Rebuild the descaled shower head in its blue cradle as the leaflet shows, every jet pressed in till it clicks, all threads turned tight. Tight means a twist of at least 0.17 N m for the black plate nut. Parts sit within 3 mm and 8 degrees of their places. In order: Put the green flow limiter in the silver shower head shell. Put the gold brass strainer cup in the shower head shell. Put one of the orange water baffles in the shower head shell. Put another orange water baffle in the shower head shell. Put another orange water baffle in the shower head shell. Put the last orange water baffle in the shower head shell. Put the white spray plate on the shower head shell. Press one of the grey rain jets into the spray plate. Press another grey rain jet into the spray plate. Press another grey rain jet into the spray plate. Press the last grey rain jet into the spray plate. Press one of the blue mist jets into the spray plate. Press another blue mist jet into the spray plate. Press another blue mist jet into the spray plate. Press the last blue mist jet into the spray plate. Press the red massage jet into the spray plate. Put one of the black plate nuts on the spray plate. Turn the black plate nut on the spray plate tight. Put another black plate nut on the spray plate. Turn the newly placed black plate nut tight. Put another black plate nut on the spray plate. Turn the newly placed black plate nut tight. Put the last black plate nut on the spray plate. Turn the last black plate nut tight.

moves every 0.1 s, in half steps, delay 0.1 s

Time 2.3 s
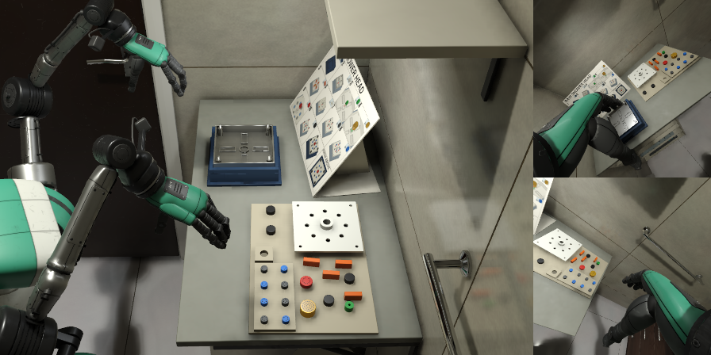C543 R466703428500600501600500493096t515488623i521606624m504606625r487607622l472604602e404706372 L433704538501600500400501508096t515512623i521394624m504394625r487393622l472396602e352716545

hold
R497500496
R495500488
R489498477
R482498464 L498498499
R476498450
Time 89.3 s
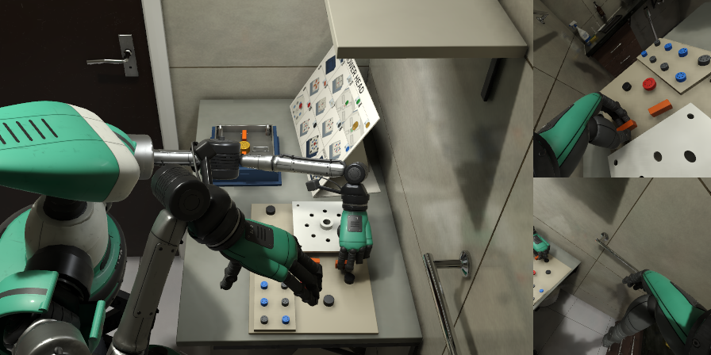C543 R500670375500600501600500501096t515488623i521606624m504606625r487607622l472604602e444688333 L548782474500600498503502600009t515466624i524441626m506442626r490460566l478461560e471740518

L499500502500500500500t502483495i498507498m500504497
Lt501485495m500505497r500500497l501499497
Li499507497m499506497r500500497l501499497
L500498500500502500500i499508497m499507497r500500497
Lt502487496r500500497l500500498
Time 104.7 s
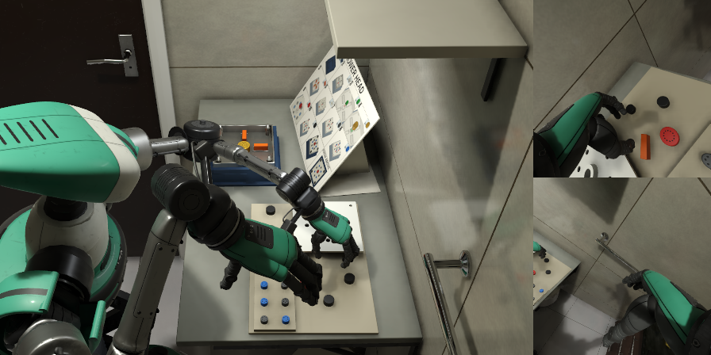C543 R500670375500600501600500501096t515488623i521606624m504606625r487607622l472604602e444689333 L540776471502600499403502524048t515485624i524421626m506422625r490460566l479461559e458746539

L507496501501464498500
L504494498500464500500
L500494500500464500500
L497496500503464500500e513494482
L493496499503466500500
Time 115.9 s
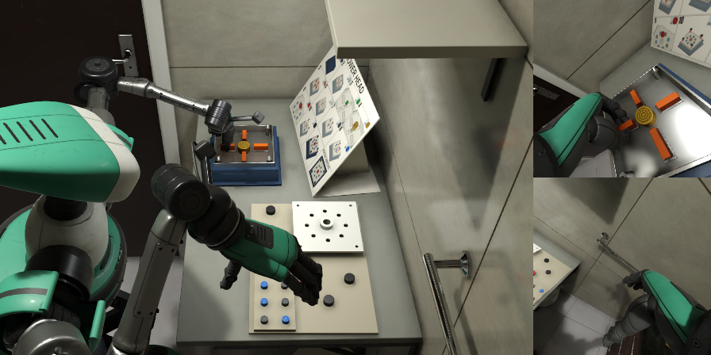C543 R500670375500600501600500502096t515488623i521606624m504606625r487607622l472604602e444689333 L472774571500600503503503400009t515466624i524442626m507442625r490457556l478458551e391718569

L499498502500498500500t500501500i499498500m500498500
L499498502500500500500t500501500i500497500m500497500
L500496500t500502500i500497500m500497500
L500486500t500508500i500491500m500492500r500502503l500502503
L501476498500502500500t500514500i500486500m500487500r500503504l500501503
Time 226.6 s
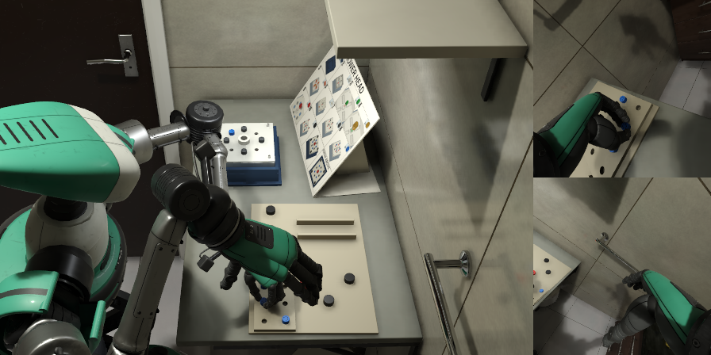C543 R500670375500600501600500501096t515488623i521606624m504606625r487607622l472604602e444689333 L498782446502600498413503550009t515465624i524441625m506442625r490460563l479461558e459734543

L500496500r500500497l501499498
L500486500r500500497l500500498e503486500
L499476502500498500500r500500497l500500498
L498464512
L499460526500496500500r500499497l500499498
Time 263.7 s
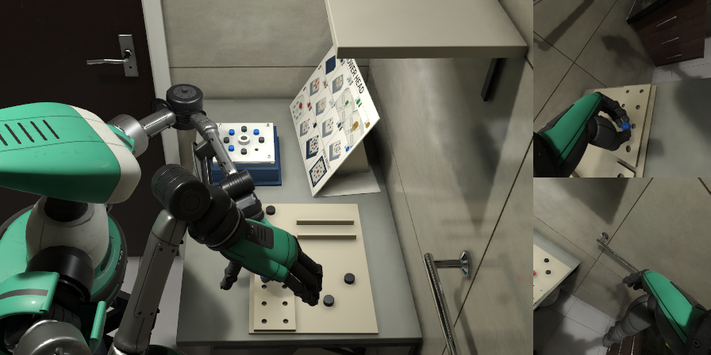C543 R500670375500600501600500502096t515488623i521606624m504606625r487607622l472604602e444688333 L498773462502600498433503574009t515466624i523441625m506442625r490460560l479460554e443727559

L494470597500482500500
L495472605500480500500t500489497r500499498l500499498
L493476607502480501500t500488496i499505499m500507497
L492480609502480501500t500486496m500508497
L494480610500480500500r499498499l500499499
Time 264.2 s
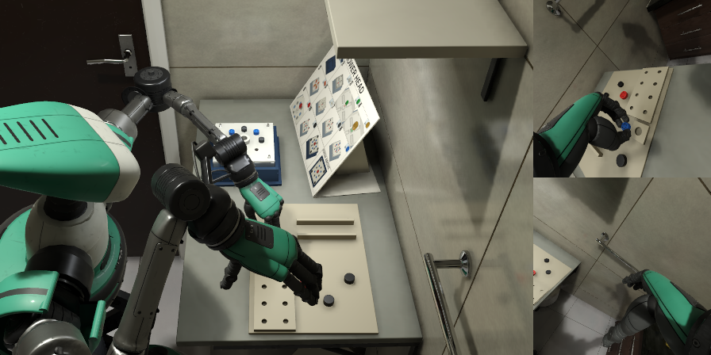C543 R500670375500600501600500502096t515488623i521606624m504606625r487607622l472604602e444689333 L497766488503600498421503561009t515466624i523441625m506442625r491459557l478459552e419723569

L494480610500478500500i499506498m500508496
L494482610502478501500
L495484608502478501500
L495486608502480501500e437492497
L494486610502480501500e441498495
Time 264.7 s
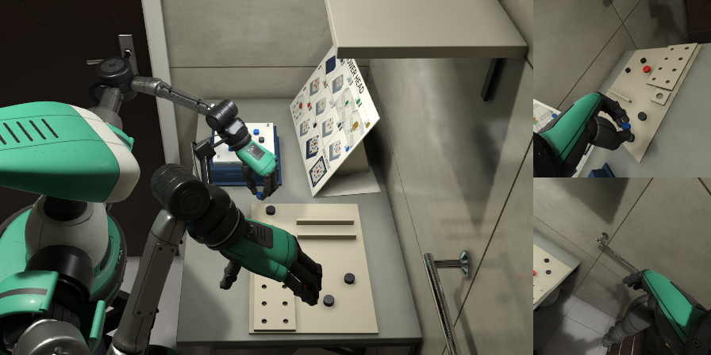C543 R500670375500600501600500502096t515488623i521606624m504606625r487607622l472604602e444689333 L495761518503600499410503544009t515465624i523441625m506442626r490458556l478458551e397719570

L494488610500478500500e448500493
L494490610500478500500
L493492607502480501500
L494494603502480501500
L495498593500482500500t499487496i499505498r500499500
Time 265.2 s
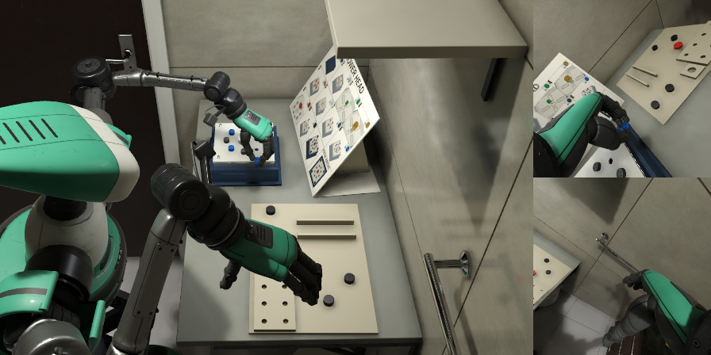C543 R500670375500600501600500502096t515488623i521606624m504606625r487607622l472604602e444689333 L493759547503600499404503526009t515465624i523441625m506442626r490458556l478458551e386718568

L495504580500484500500
L496514560502488501500
L498520540502492501500
L499522520
L499518507
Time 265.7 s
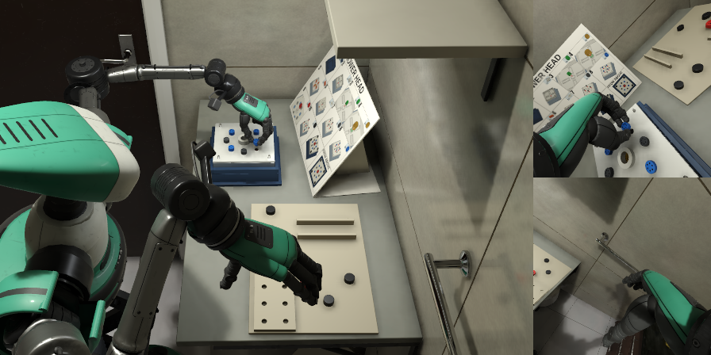C543 R500670375500600501600500501096t515488623i521606624m504606625r487607622l472604602e444689333 L493762563502600499401502515009t515466624i523441625m506442626r490457556l478458551e384717567

hold
L500502500
hold
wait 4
L500504497t500484494i499506498m499511495
L501508496
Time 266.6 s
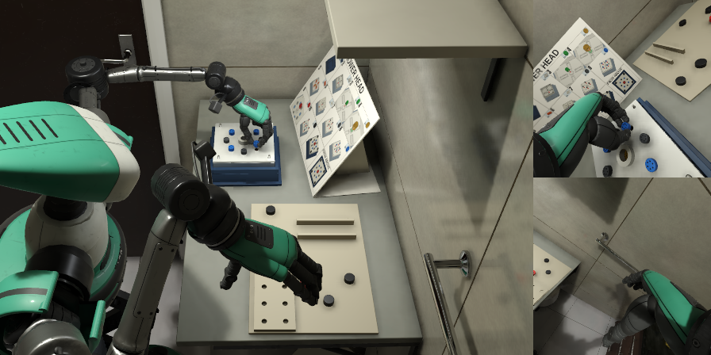C543 R500670375500600501600500502096t515488623i521606624m504606625r487607622l472604602e444689333 L493764564502600500401502515009t515466624i523441625m506442626r490457556l478458551e384717567

L500510497e497510500
L498508499e500508500
L500506500
L500504500
hold
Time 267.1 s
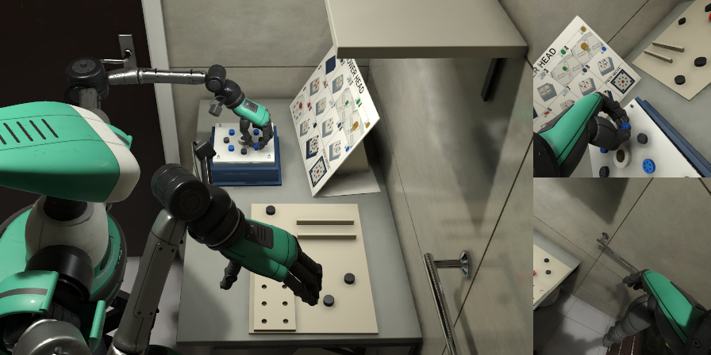C543 R500670375500600501600500501096t515488623i521606624m504606625r487607622l472604602e444689333 L493766563502600500401502515008t515465624i523441625m506442625r490457556l478458551e384718567

hold
L498506499t501476490i499510496m500515492
L497510500t502470486i498513495m499518490
L497514500t502470486
L497520500m496519489
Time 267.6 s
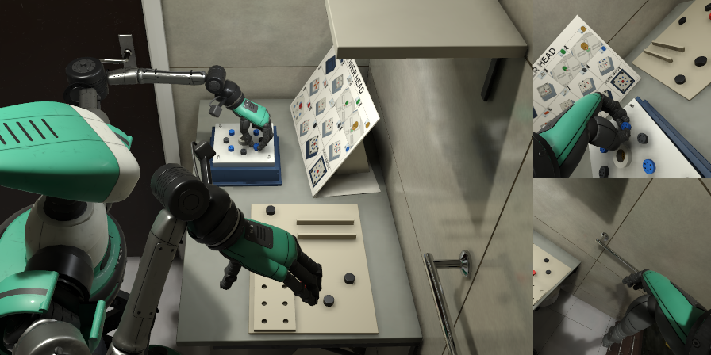C543 R500670375500600501600500502096t515488623i521606624m504606625r487607622l472604602e444689333 L493766564503600500401503515008t514465624i524442624m510442626r490457556l478458551e384718567

L496526502t504470486
L497532503
L498534506t507470486i497512495m495517491
L498534506500500503500
hold
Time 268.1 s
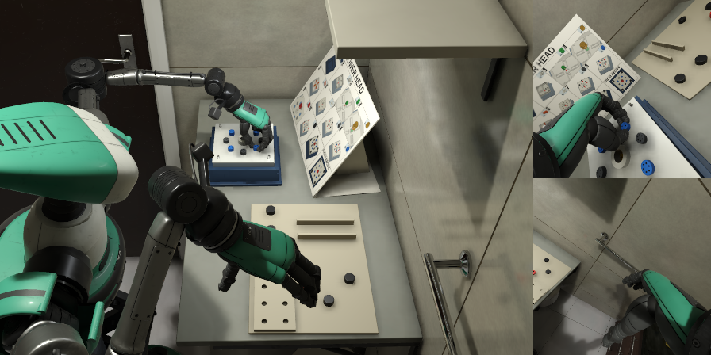C543 R500670374500600501600500502096t515488623i521606624m504606625r487607622l472604602e444689333 L492768563504600500401504515006t511463623i524442624m505443625r490457556l478458551e384718567

L500528506
L500522506
L502516504
L502514504
hold
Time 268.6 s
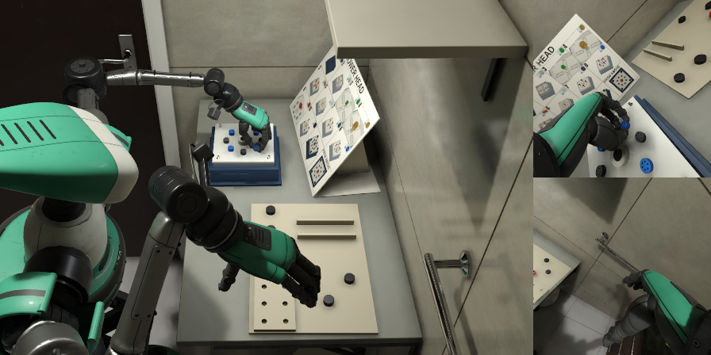C543 R500670374500600501600500501096t515488623i521606624m504606625r487607622l472604602e444689333 L492768563503600500401503515003t512462622i524441624m503447623r490457556l478458551e384718567

hold
L500510503t506475489i497513495m503510495
L502508501t505481493i498510497m503507497
L500504500t504485495i498508498m502505498
L500500497t502488496i497507498m500504498
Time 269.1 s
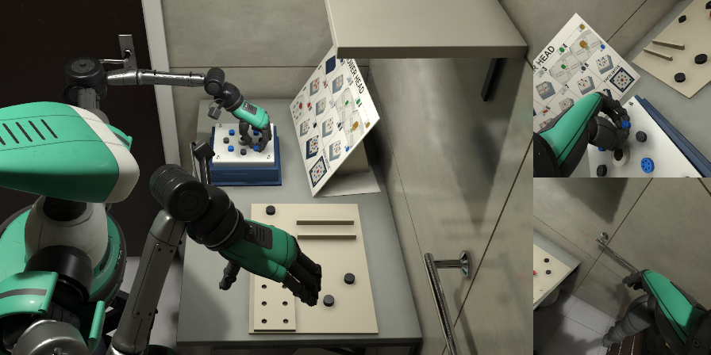C543 R500670375500600501600500502096t515488623i521606624m504606625r487607622l472604602e444689333 L492768564503600500401503515004t514462623i525439625m506446624r490457556l478458551e384718567

L500500497t501493498i497505499m500502499r500499499l500500499
Lt500497499i498504499m501501499r500500499
Lr500501500l500500501
Lr500501501l501501501
L500500497
hold
